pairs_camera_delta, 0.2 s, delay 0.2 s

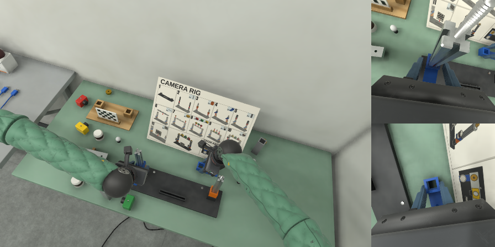R 75 187 1033, -39 41 82, 32 -78 54, 31. L -177 164 922, 12 -5 99, 95 29 -10, 50. Base. Camera 978, 8 -55 -83

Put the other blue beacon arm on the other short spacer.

R: position x=+2 y=-14 z=-26 rotation rx=+1.1 ry=-4.7 rz=-7.1 grip=-11 | L: position x=-12 y=+1 z=-42 rotation rx=-1.6 ry=+0.2 rz=+0.3
